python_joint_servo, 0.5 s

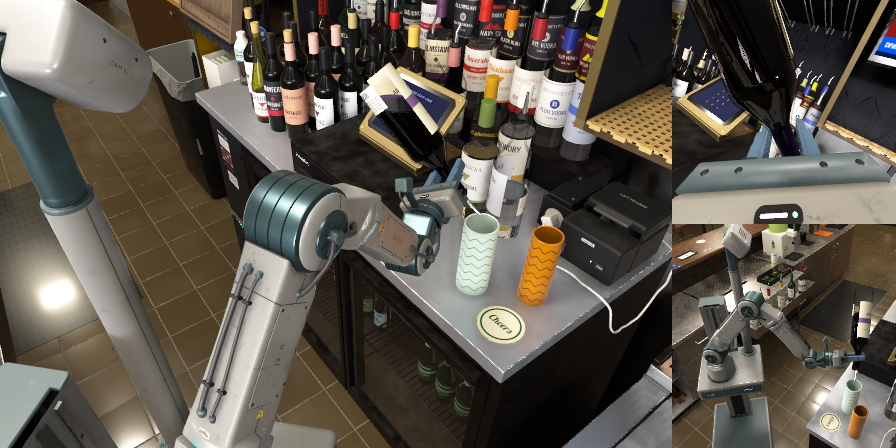R joints -68 31 -3 109 -9 -61 -22, 324 650 265, 28 94 17, 81 -33 49, 33. Torso joints 558. Camera 294 -211 839, -18 75 -64, 98 19 -5
arm.servo_j([-1.185, 0.549, -0.057, 1.903, -0.161, -1.067, -0.384])
arm.gripper.move(0.033)
torso.move(0.558)

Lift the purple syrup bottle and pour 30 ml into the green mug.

arm.servo_j([-1.181, 0.544, -0.049, 1.905, -0.151, -1.067, -0.359])
arm.gripper.move(0.027)
